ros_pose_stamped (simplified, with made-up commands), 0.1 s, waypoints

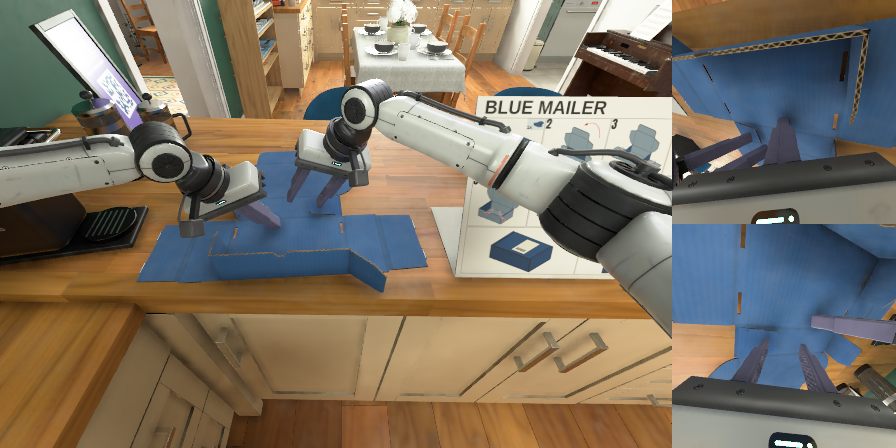R 618 64 39, 24 43 -87, -18 90 40, 56. L 564 130 18, 37 -37 -85, -4 91 -41, 0. Base. Head 0 45. Camera 149 -1 427, 71 0 -71, 0 -100 0
right_pose: {position: {x: 0.6183, y: 0.0643, z: 0.0394}, orientation: {x: -0.061, y: 0.965, z: 0.214, w: 0.139}}
right_gripper: {position: 0.0558}
left_pose: {position: {x: 0.5643, y: 0.1305, z: 0.0179}, orientation: {x: -0.059, y: 0.961, z: -0.202, w: 0.179}}
left_gripper: {position: 0.0000}
base: {forward: 0.0000, left: 0.0000, turn_left: 0.000}
head: {pan: -0.001, tilt: 0.786}

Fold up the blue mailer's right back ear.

right_pose: {position: {x: 0.6211, y: 0.0540, z: 0.0528}, orientation: {x: -0.056, y: 0.973, z: 0.151, w: 0.165}}
right_gripper: {position: 0.0549}
left_pose: {position: {x: 0.5588, y: 0.1342, z: -0.0025}, orientation: {x: -0.059, y: 0.966, z: -0.191, w: 0.161}}
head: {pan: -0.008, tilt: 0.782}
